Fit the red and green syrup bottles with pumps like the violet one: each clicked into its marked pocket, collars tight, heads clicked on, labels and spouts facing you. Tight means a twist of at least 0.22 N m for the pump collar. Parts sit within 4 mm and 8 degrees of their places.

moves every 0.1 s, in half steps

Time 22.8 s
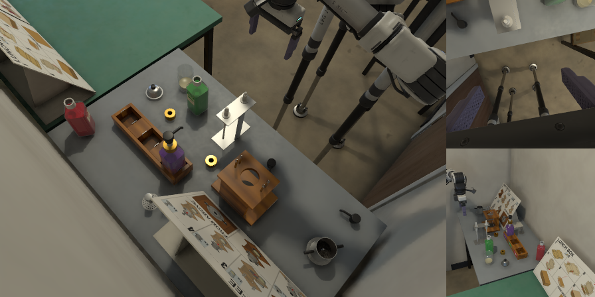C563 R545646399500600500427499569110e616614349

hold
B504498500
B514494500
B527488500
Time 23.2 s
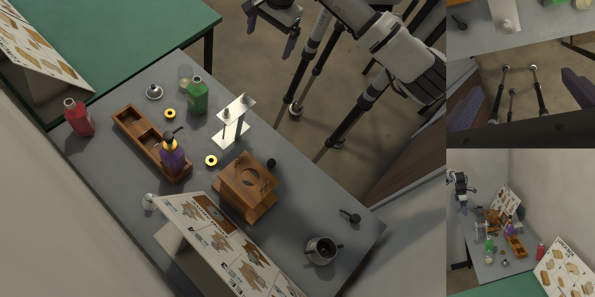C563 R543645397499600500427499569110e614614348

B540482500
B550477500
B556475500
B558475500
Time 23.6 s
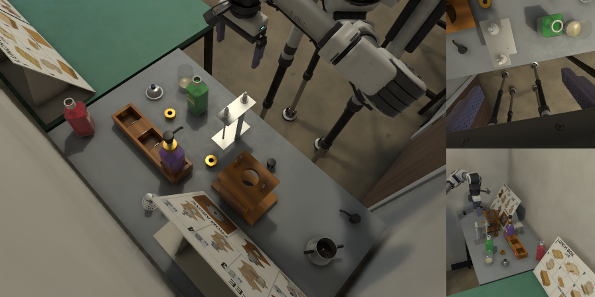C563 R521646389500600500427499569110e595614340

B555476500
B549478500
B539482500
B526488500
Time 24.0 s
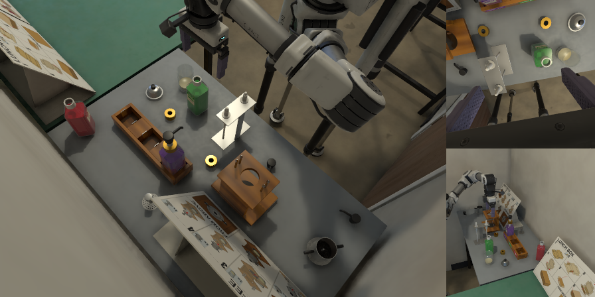C563 R501646381500600501427500569110e574614332

B512495500
hold
hold
hold
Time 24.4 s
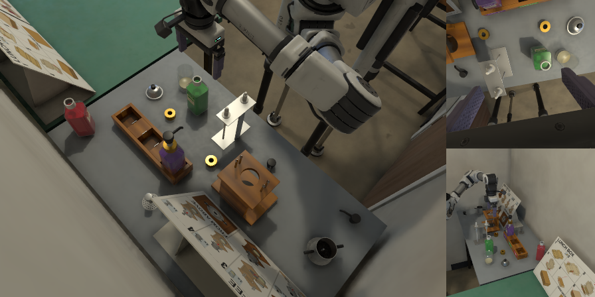C563 R500646380500600500427499569110e571614331

hold
hold
hold
R499512507500518500470
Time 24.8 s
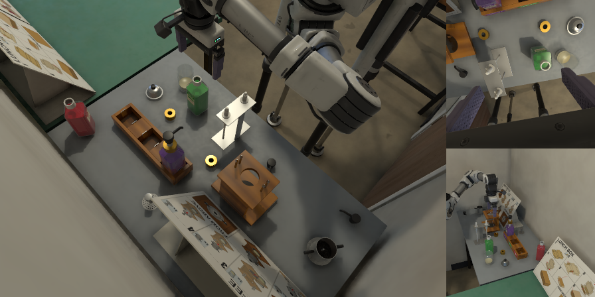C563 R500646380500600500428499569110e571614331

R497528515499540498500e478520494
R498546524499562498500e482514496
R496554530500578500500e475526493
R496560534500588500500e476522495
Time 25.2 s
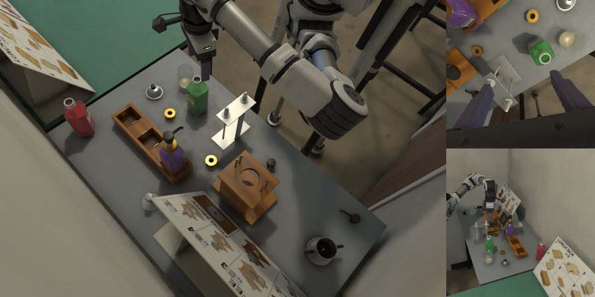C563 R499655385500600500468500595080e567618329

R495562535500590500500e471528493
R496562534500590500500e462542494
R496560534502590499500e458554491
R495562532502588499500
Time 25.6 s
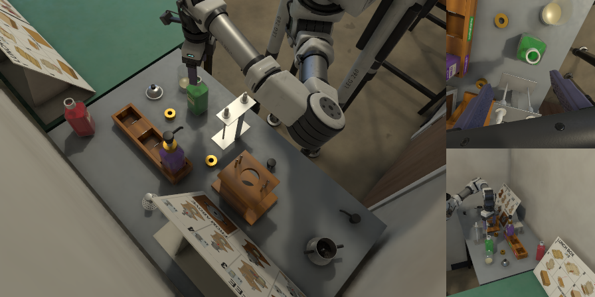C563 R498668392501600500531500595080e559626328

R495558532500584500500
R497546527501568502500
R497532520501548502500
R499516510500526500500
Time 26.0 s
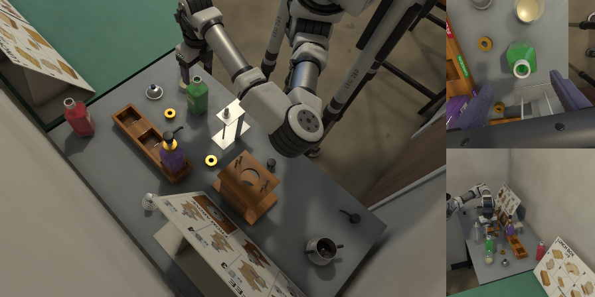C563 R497677397500600500568500573080e552636328

hold
hold
hold
hold
R500500500500482500500
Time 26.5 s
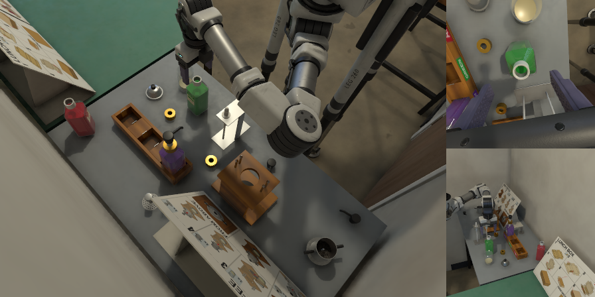C563 R497677398500600500569500572080e551636328

R500500500500462500500
R498500501500440500500
R499500503500422500500
R499502503500414500500
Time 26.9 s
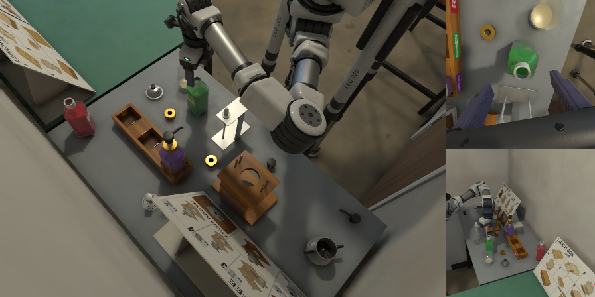C563 R497678398500600500529500596080e552632328

R500502500500412500500
R500500500501412502500
R499500503501412502500
R499500503500414500500
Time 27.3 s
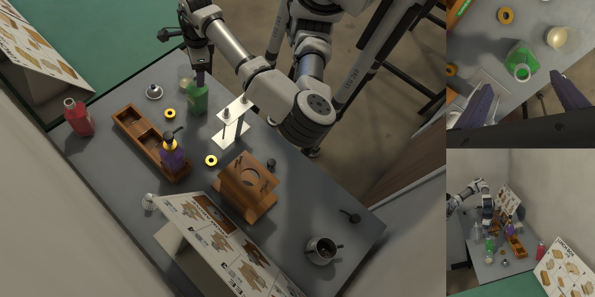C563 R497678398500600500468500595080e555625329

R499502503500418500500
R500500500500434500500e509464508
R500500500500454500500
R500500500500474500500
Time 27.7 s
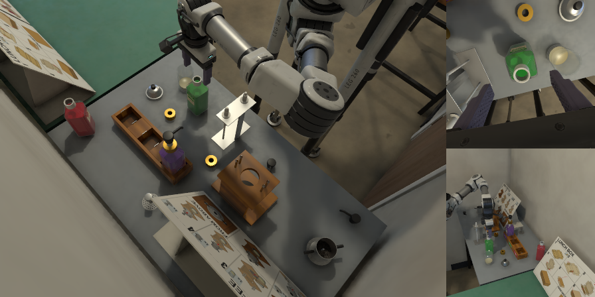C563 R497678399500600500431500573080e556618331

hold
hold
hold
R499522503500502500500
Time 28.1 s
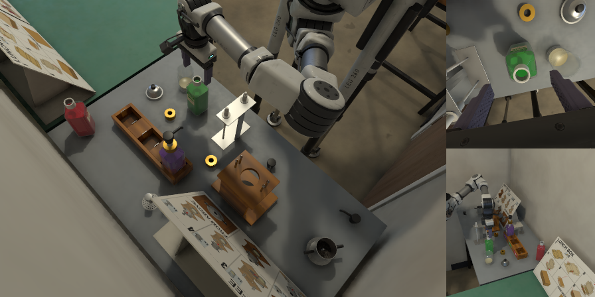C563 R497678398500600500430500572080e556618331

R499548503500504500500
R501572502
R501584502500502500500
R501584502
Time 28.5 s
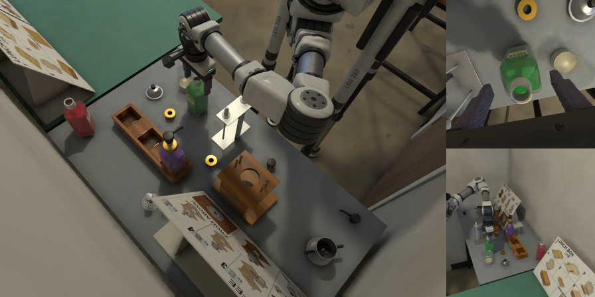C563 R497694399500600500431500573080e554624330

R501574502
R500556500
R500540500
R500520500
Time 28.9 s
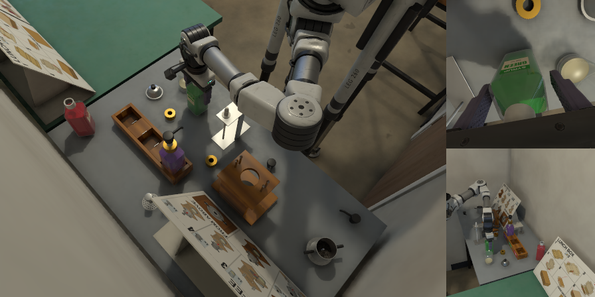C563 R497705399500600500431500573080e551629329

hold
hold
R500500500500500500460
R500500500500500500460
R500500500500500500460
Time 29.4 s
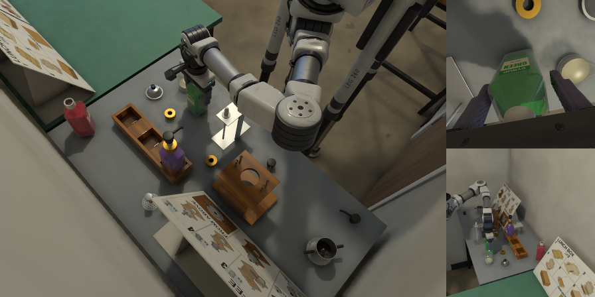C563 R497705399500600500431500573075e551630329

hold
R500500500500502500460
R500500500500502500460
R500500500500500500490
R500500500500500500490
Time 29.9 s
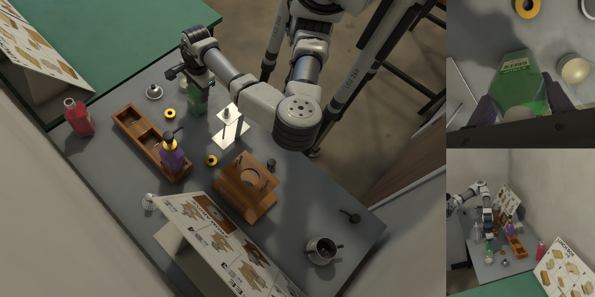C563 R497705399500600500432500573056e551630329

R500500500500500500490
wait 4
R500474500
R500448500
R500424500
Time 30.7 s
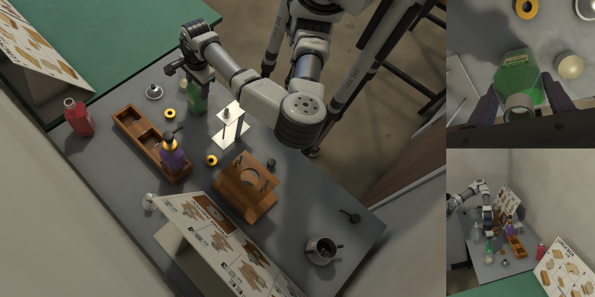C563 R497698399500600500432500573058e552627329

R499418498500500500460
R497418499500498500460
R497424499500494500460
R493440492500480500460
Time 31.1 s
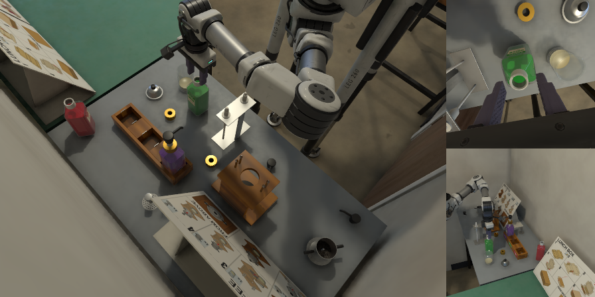C563 R497681399499600500430500571036e555620330

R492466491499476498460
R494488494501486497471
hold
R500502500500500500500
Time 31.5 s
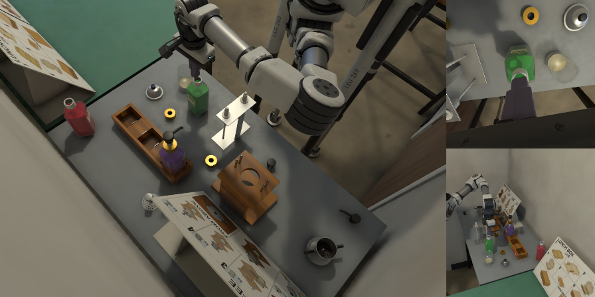C563 R496679398501600500424500565000e556617331

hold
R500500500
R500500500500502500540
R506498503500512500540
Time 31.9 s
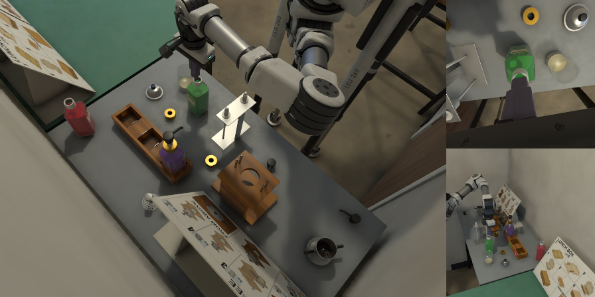C563 R496679398500600500424500565000e556617331

R510496506500522500540
R510496506500518500540
R504498503500508500540
R500500500500502500540
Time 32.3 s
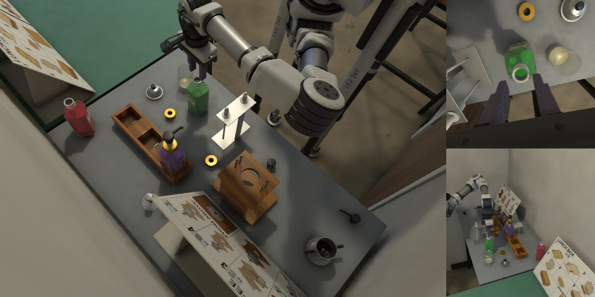C563 R497678399500600500431500573042e556618331

R498500501500500500540
R500500500500500500531
hold
hold
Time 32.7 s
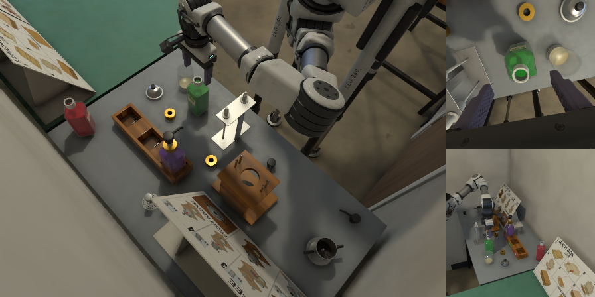C563 R497678399500600500431500573080e556618331

hold
R501522502
R501548502501502502500
R501572502
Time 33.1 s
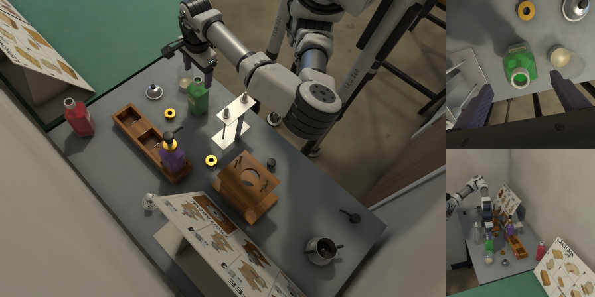C563 R497684399500600500432500573080e556620330

R500584500
R500584500
R500574500500500500500
R501556502
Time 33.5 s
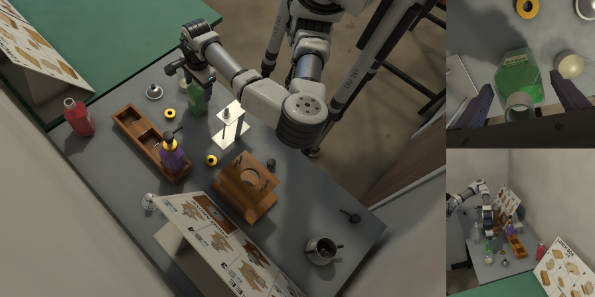C563 R497701399500600500432500573080e553627329

R500538500
R500520500
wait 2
R500500500500500500460
R500500500500500500460
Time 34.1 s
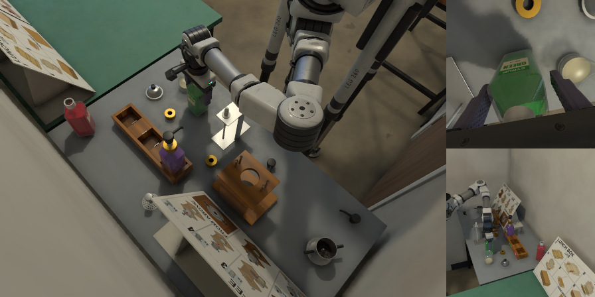C563 R497705399500600500432500573080e552630329

R500500500500500500460
hold
hold
R500500500500500500460
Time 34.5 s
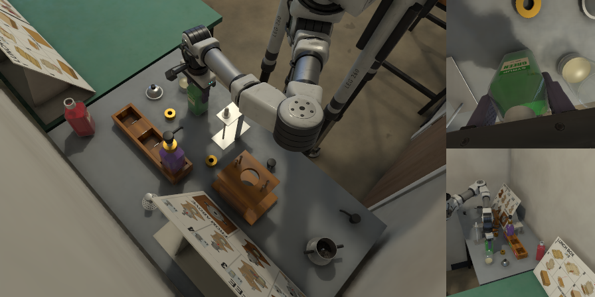C563 R497705399500600500432500573056e552630329

R500500500500500500460
R500500500500500500490
R500500500500500500490
R500500500500500500490
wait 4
R500474500
R500448500
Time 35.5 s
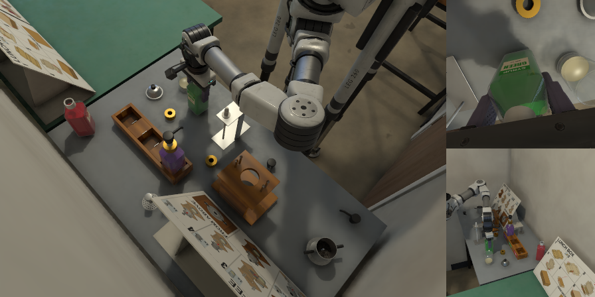C563 R497702399500600500432500573056e552629329

R499424498
R499414498
R500414500
R497422499500496500500
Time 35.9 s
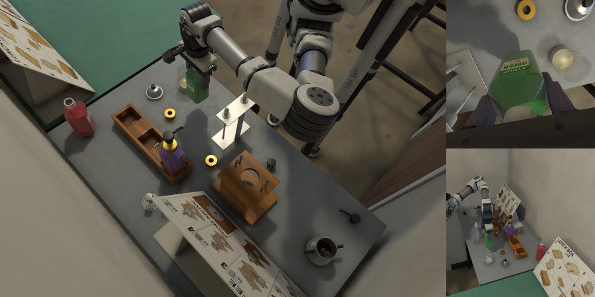C563 R497685399500600500432499573056e555621330

R492440493500480500500
R487458485500460500500
R478478478500438500500
R473490472500422500500e500500500
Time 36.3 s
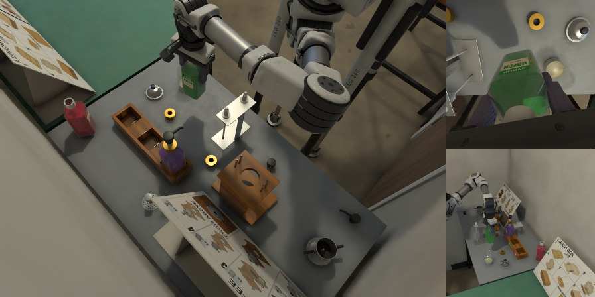C563 R494677395500600500412500547056e558615331

R469498469500412500500e496510497
R470504467500410500500
R470508467498410501500e499492503
R470508467498412501500e494514497
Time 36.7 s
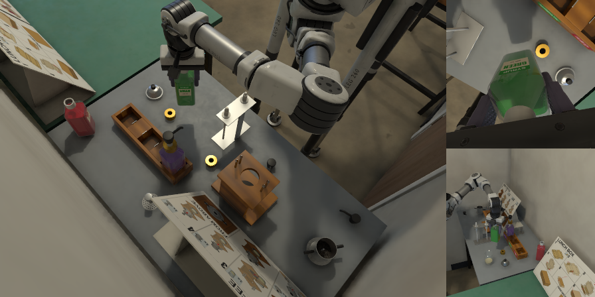C563 R488679388500600500401500485056e557616331

R468508468500412500500
R468510468500410500500
R470510467498410501500
R470510467499412503500e492514498
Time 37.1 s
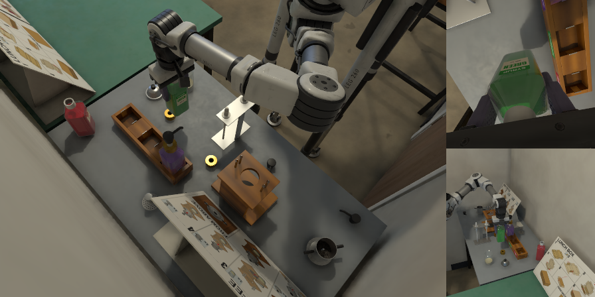C563 R481681382500600500430500429056e556615332

R467510466501412502500e490524494
R466512464500410500500e488510500
R466510464500410500500
R467510466498410501500
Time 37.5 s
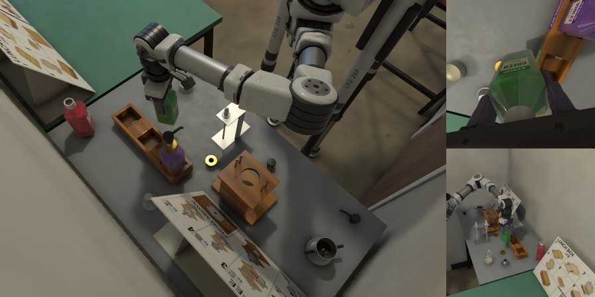C563 R474684374500600501486501401056e554618331

R466512464498412501500
R467512461500412500500
R463512459500412500500e483518498
R460512458498416501500e479528496
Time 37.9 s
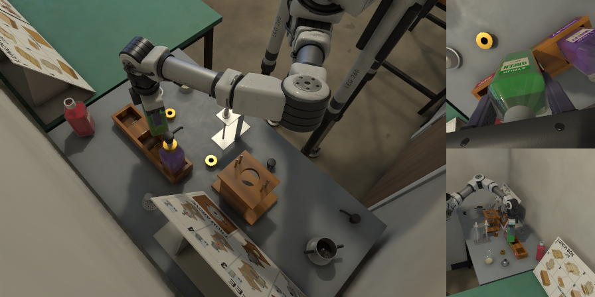C563 R467687366500600500548500412056e550617332

R463514463498436501500e478522498
R471510468498456501500
R483504482500478500500
hold
